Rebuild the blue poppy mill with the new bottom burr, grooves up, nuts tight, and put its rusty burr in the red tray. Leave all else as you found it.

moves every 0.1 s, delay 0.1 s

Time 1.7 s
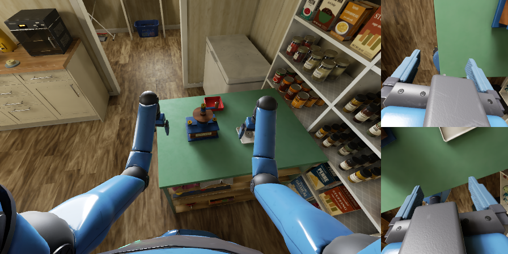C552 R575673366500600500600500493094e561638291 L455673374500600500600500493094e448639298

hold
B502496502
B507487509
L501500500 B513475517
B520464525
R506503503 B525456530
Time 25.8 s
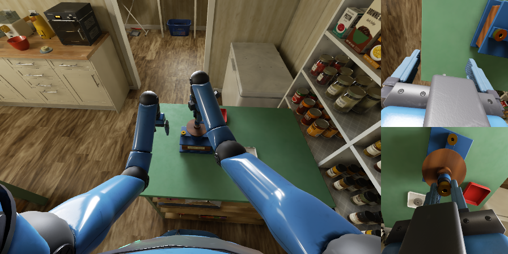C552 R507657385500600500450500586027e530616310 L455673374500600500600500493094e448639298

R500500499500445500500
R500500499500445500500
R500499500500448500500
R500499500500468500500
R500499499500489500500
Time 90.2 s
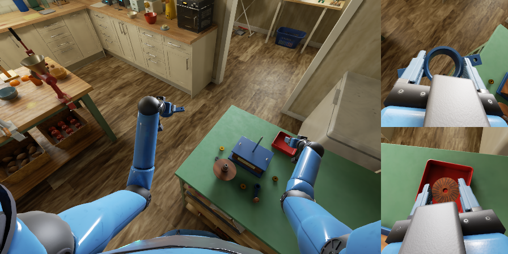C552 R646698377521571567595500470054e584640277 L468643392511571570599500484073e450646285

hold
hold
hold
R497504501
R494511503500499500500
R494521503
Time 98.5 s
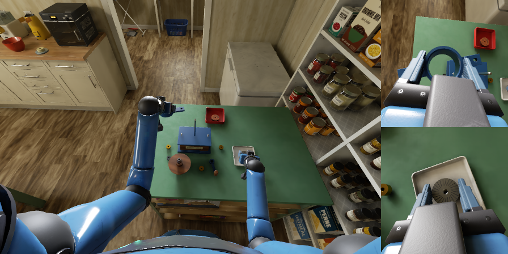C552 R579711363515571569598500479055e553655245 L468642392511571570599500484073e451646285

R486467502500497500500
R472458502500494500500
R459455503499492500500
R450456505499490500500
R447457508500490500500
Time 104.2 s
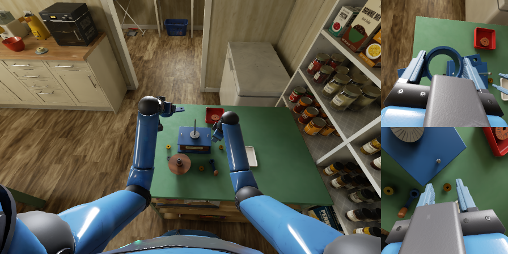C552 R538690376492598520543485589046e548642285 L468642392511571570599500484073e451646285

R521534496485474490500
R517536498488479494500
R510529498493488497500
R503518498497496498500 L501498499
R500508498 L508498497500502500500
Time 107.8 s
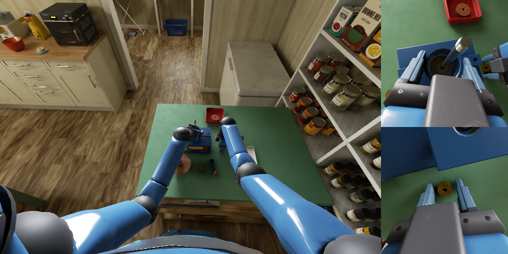C552 R545715375500600500512500599044e549633298 L505686387528571564591500459074e457649275

hold
hold
hold
hold
L500501498
L500504498
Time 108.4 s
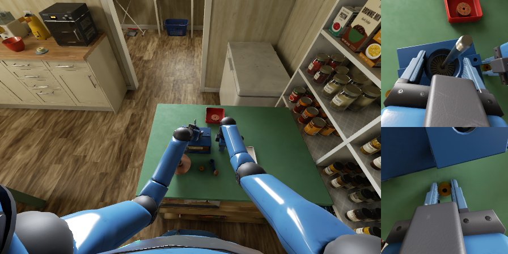C552 R545715375500600500512500599027e549633298 L505686387528571564591500459073e457649275

L500505498
L500505499500500500520
L500503499
hold
hold
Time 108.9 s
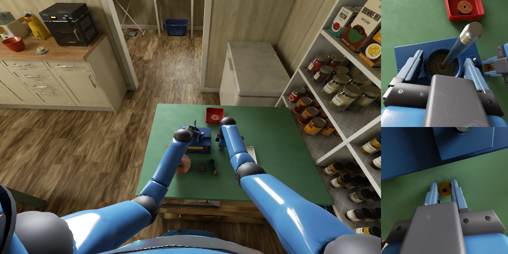C552 R545715375500600500512500599027e549633299 L505689387528571565592500460091e457649276

L499501499
hold
hold
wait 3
L500500500
R500500500
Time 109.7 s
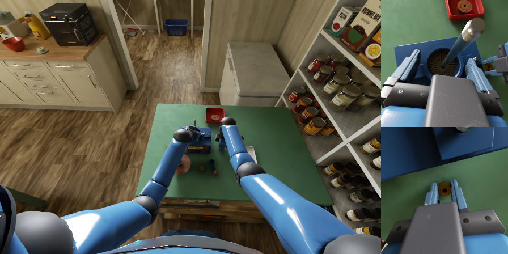C552 R545715375500600500512500599027e549633299 L505689387528571565591500460093e457649276

L500500500
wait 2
L498494495
L495487489
L489479480498499499500
L483475474495495496460
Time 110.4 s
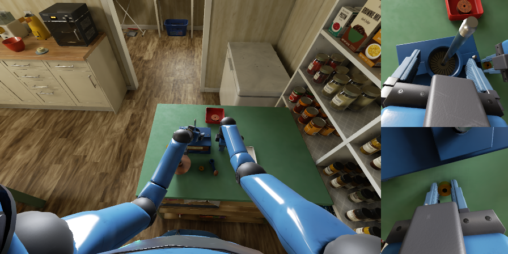C552 R545715375500600500512500599027e549633299 L504687385528571565591500460093e456650273

L474487481485482490460
L466504492474469486460
L463512499470462485500
L464516501470460487462
L464516500472458490500
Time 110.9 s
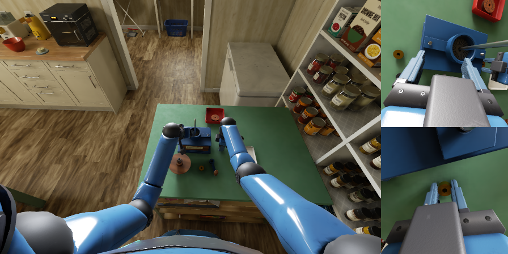C552 R545715375500600500512500599027e549633299 L489683377520585548597475503069e453650275

L464514499474457494500
L464516498476455497500
L465519499477455500500
L471529499481462502500
L478536499487472504500
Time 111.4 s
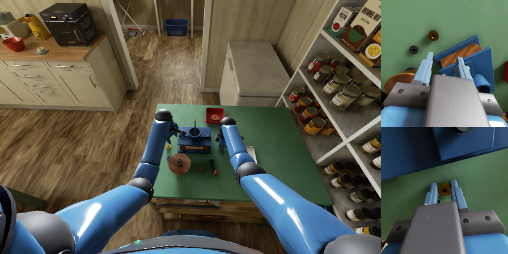C552 R545715375500600500512500599027e549633299 L470693377505599512556487582046e452642292

L487532499493484503500
L496521500
L500510499
hold
hold
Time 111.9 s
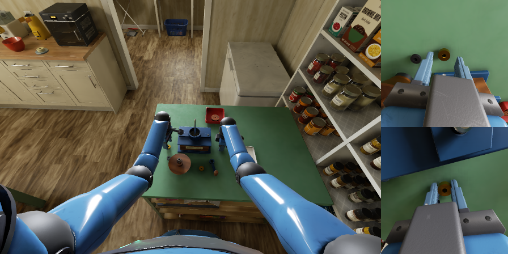C552 R545715375500600500512500599027e549633299 L463707377500600499531501595046e452638298

hold
hold
hold
hold
L501499501
hold
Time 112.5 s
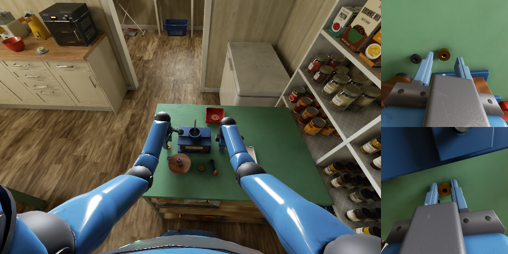C552 R545715375500600500512500599027e549633299 L464707377500600500532500595046e452638298

hold
hold
L500508499
L500516498
L500519498
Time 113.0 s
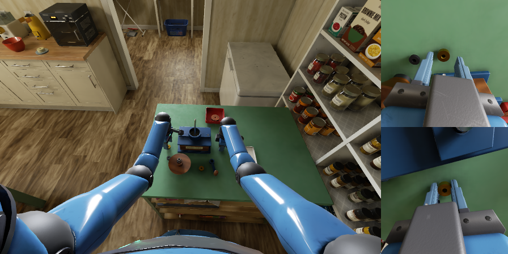C552 R545715375500600500512500599027e549633299 L464710377500600500532500595046e452638299

L500517499500500500470
L500511499
hold
hold
hold
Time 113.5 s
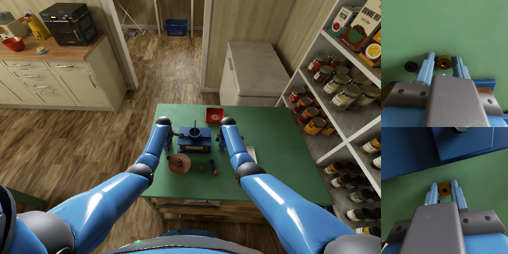C552 R545715375500600500512500599027e549633299 L464715377500600500532500595027e452637300

hold
hold
hold
R500491500 L500491500
R499480500500497500500 L501480500500501500500
R495465501500486500500 L504465502500509500500
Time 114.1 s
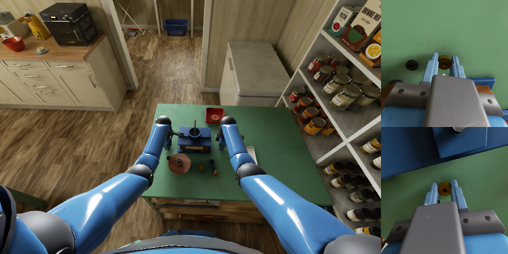C552 R545711375500600500510500599027e549634297 L464711376500600500532500595027e452638298

R490453501500473500500 L509452505500519500500
R486453503500459500500 L518448510500533500500
R483461504499450500500 L525452514500545500500
R480470506499446500500 L532463518500550500500
R477476507500445500500 L535476520499549500500
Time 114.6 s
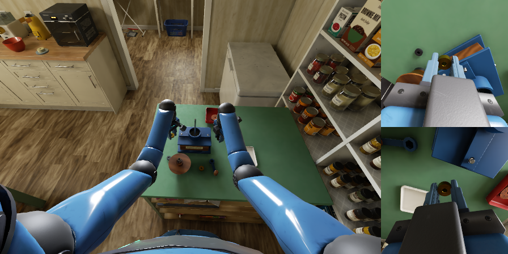C552 R537689378500600500437500578027e545633298 L475687383500600501584500554027e457633305

R474483508500446500500 L529488516499538500500
R473488508500448500500 L520495511500524500500
R477493505500459500500 L509498505501512500500
R483496503500472501500 L502498501
R491498502500486501500
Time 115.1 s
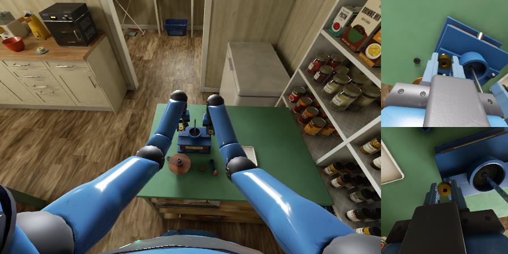C552 R525684381500600500400500510027e540629302 L484683388500600500599500516027e463625311

R497499500
hold
R501500500500500500500
hold
R500500500 L500500499
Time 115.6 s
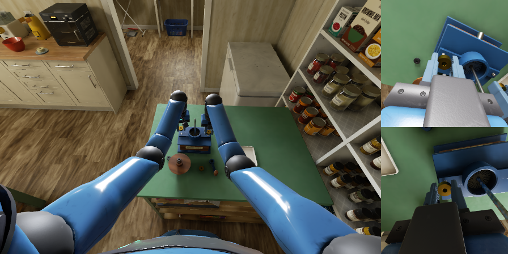C552 R523683381500600500400500502027e539628303 L484683388500600500599500516027e462625311

R500503502 L500503497
R500507505501500499500 L501508495
R501512506 L501513494
R501515505 L501516495
R501513503 L501513498
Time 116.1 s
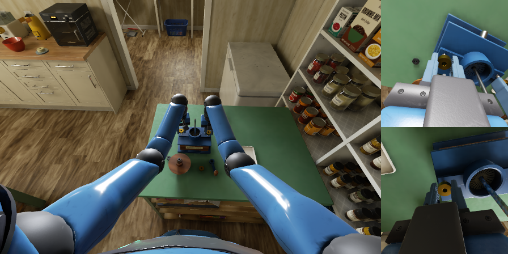C552 R524688383501600500400501502027e539626305 L485688386500600500599500516027e463627309

R500509501500503500500 L500508499500504500500
R500504500500522500500 L500504499499522499500
R500502500501542500500 L500502499499542500500
R500501500501551500500 L500502499499551500500
R500501500500553500500 L500502499499553500500
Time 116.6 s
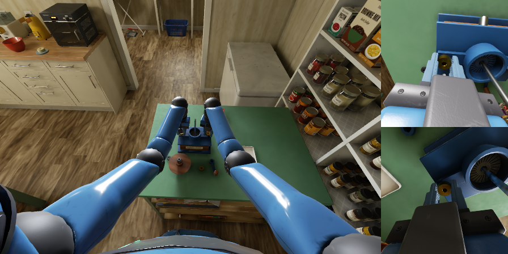C552 R524691384501600500414500552027e539625306 L485691386500600500594500465027e463627309

R500501500500554501500 L500502499500554500500
R500501501501553501500 L500502499499554500500
R500501501500553500500 L500502499499554500500
R500501501500553500500 L500502499499554500500
R500501501501553500500 L500502499499554500500
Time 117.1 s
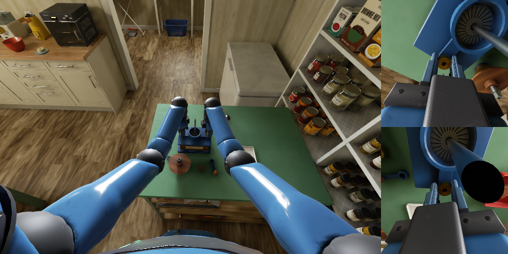C552 R524691384500600500498500600027e539625306 L485691386500600500520500402027e463627310

R500501501501553500500 L500502499499553500500
R500501501501554500500 L500502499499553500500
R500501501501554500500 L500502499499554500500
R500501501501553500500 L500502499499554500500
R500501502501553500500 L500502499499554500500
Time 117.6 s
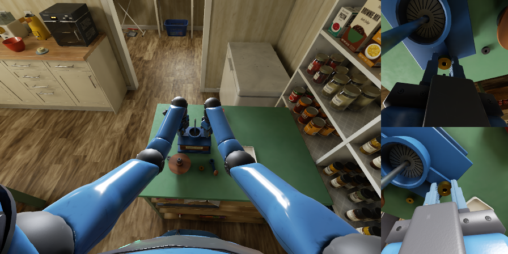C552 R524691384500600500584500555027e539625306 L485691386500600500428500431027e462627309

R500501502501553500500 L500502499499553500500
R500501502501550500500 L500502499499550500500
R500501502501531500500 L500502499499531500500
L500502499499511500500
hold
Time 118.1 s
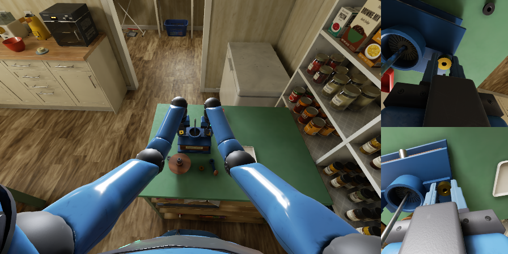C552 R524691384500600500600500490027e539625306 L485691386501600500400501491027e462627310

R501501502501500500500
R500500501500500500500 L500500501500500500500
hold
hold
hold
R500500500500500500500
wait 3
R500500500500500500510 L500500500500500500510
R500500500500500500508 L500500500500500500508
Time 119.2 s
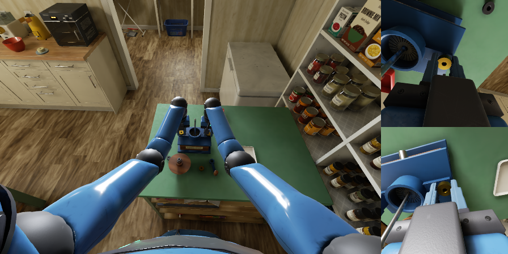C552 R524691384500600500599500490027e539625306 L485691386501600500400501492027e462627309

hold
hold
L500500500
hold
hold
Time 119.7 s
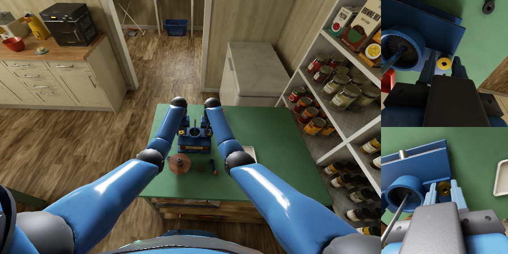C552 R524691384500600500599500490027e539625305 L485691386501600500400501492035e462627309

hold
hold
R500499501501485500500 L500499499500486501500
R500499501501462500500 L500499499500463501500
R501499500500448499500 L501499499500448500500
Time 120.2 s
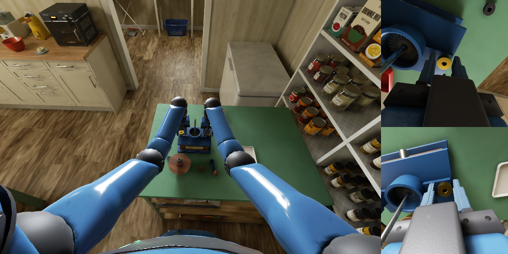C552 R524691384500600500600500499035e539625305 L485691386500600500401500483035e462627309

R501499500500444499500 L500500499500444500500
R500500500500444500500 L500500499500444500500
R500500500500444500500 L500500500500444500500
R500500499500444500500 L500499500500444500500
R500499499500443499500 L500499500500443500500
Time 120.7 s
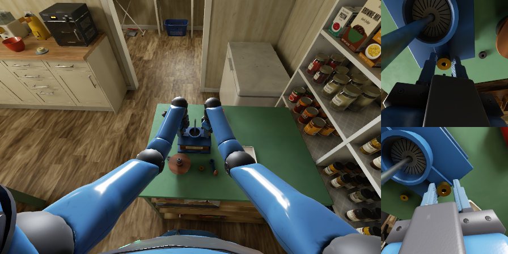C552 R524691384500600501553499585035e539625305 L485691386500600500463500407035e463627309

R500499500500444499500 L500500500500443500500
R499500500500444500500 L500500500500444500500
R500500500500444500500 L500499499500444500500
R500500499500444499500 L500499499500444500500
R500499499500444499500 L500500500500444500500
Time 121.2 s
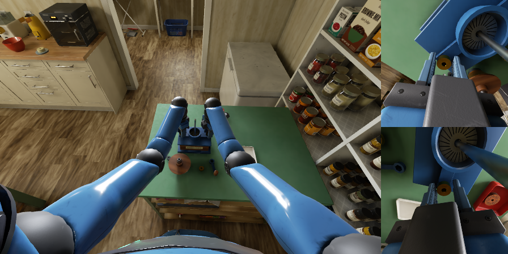C552 R524691384500600501442499581035e539625305 L485691386500600500572500431035e462627309

R500500500499444500481 L500500500500444500481
R500500500500456500500 L500500500500456500500
R500499500500474500500 L500500500500474500500
R500499500500504500500 L500499499500504500500
R500500500500536500500 L500499499500536500500
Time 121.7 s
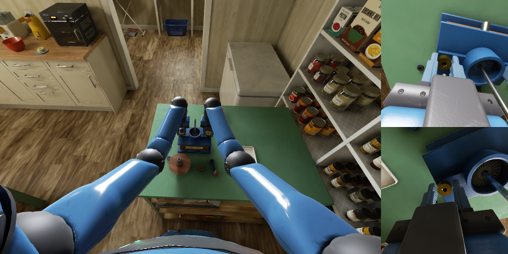C552 R524691384500600500402500521028e539625306 L485691386500600500600500497027e462627309

R500500500501554500500 L500499499500554500500
R500500500501559500500 L500499499500559500500
R500500500500560500500 L500499499500560500500
R499500500500560501500 L500499499500560500500
R499500500501560500500 L500499499500560500500
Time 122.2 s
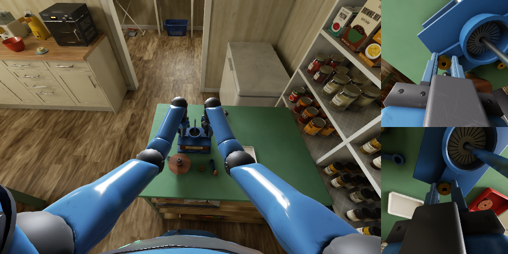C552 R524691384501600500456500590027e539625306 L485691386500600500559500419027e462627309

R499500501501560500500 L501499499500559500500
R499500501501560501500 L500499499499559500500
R499500502501560501500 L500499499499560500500
R499500502501560500500 L500499499500560500500
R499500502501560500500 L500499499499559500500
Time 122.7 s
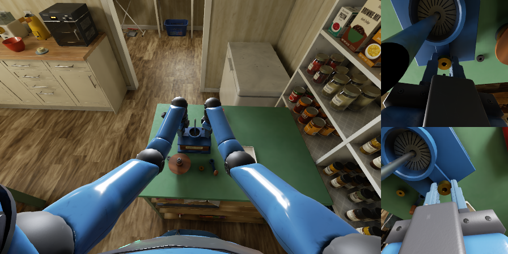C552 R524691383500600500570500571027e539625306 L485691386500600500443500418027e462627309

R500500503501560500500 L500499499499559500500
R500500503502560500510 L500499499500559500510
R500500503502547500508 L500499499499547500508
R501500502501527500500 L500499499499527500500
R501500502501497500500 L500499500500496500500
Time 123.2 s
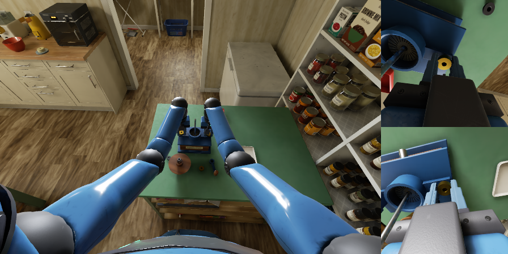C552 R524691383500600500598500482026e539625305 L485691386500600500400500501027e463627309

R500500501501465500500 L500499500500464500500
R500500500500447500500 L500500499500446500500
R500499499500442500500 L500500499500441500500
R500499500500441499500 L500499499500441500500
R500500500500440499500 L500499500500441500500
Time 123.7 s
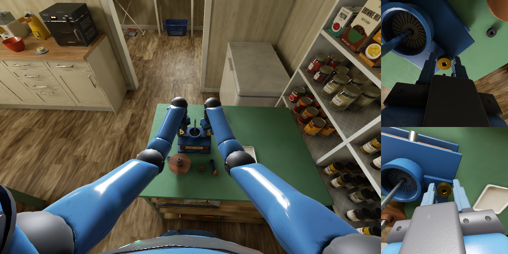C552 R524691384500600501589500545035e539625305 L485691386500600500421500439035e462627309

R499500500500440500500 L500500500500441500500
R500500499500441500500 L500500500500441500500
R500499499500441499500 L500500500500441500500
R500499500500441499500 L500500499500441500500
R500500500500441500500 L500499499500441500500
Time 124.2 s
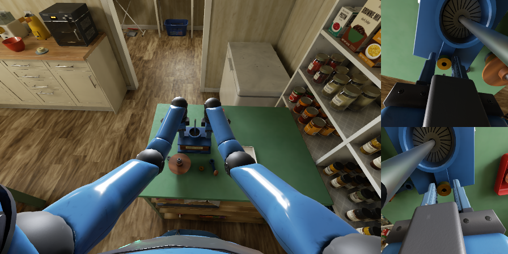C552 R524691384500600501486499599035e539625305 L485691386500600500531500405035e462627309

R500500500499441500500 L500499500500441500500
R500500500500441500500 L500500500500441500500
R500499500500441500481 L500500500500441500481
R500499499500453499500 L500500499500453500500
R500499500500474500500 L500499499500474500500
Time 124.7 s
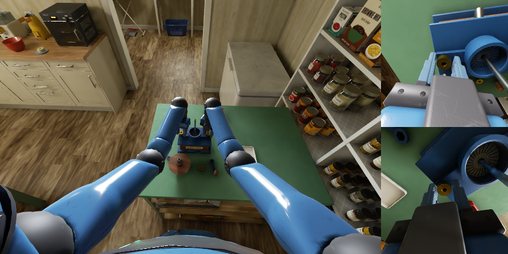C552 R524691384500600500406500533035e539625305 L485691386500600500599500485035e462627309

R500500499500505500500 L500499500500504500500
R500500500500536500500 L500500500500536500500
R500499500500554500500 L500500500500554500500
R500499500501559500500 L501500500499559500500
R500499500501559500500 L501500500499559500500
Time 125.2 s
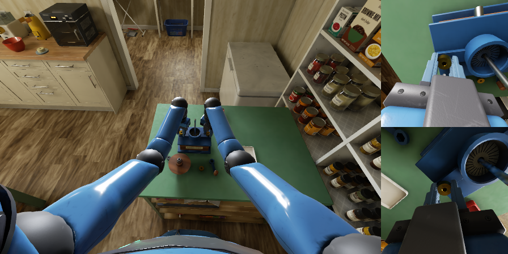C552 R524691384500600500429500571026e539625306 L485691386500600500582500443027e462627309

R499500500500559501500 L501500500500559500500
R499500500500559501500 L501500500500559499500
R499500501501559501500 L501500500499560499500
R499500501501559500500 L501500499499560500500
R499500502501559500500 L501500499499559500500
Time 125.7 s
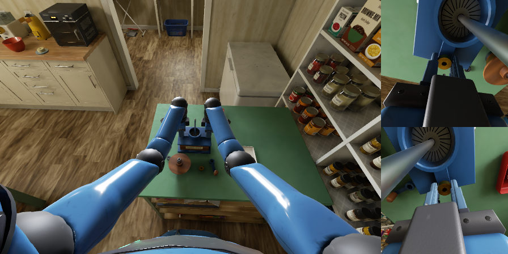C552 R524691384500600500522500598026e539625306 L485691386500600500496500400027e462627309

R499500502501559501500 L501500499499559500500
R499500502501560501500 L501500499499559500500
R500500503501560500500 L501500499499559500500
R500500503501559500510 L501500499499559500510
R500500503502546500509 L501499499499547500508
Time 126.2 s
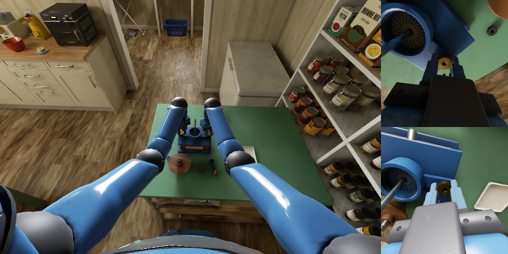C552 R524691383500600499599500511026e539625306 L485691386500600500404500471027e463627309

R501499503502526500500 L501499499499527500500
R501500502501512500500 L500499499499512500500
hold
hold
hold
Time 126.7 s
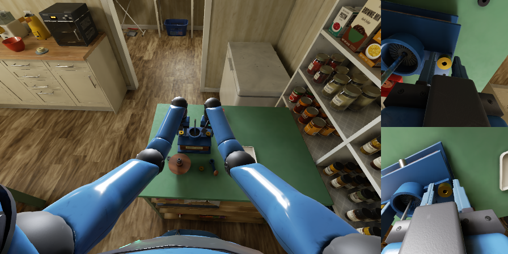C552 R524691384500600501597500475035e539625305 L485691386500600500400500508035e462627309

L500500499
hold
hold
hold
hold
R500499498500475500500 L500499499500475500500
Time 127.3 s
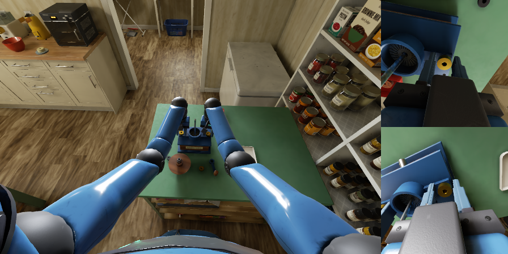C552 R524691384500600501597500475035e539625305 L485691386500600499400500507035e462627309

R500499497500450500500 L500499498500450500500
R500500498500442499500 L500500498500442500500
R500500500500441499500 L500500499500441501500
R499500500499441500500 L500500500500441501500
R500499500499441500500 L500500500500441500500
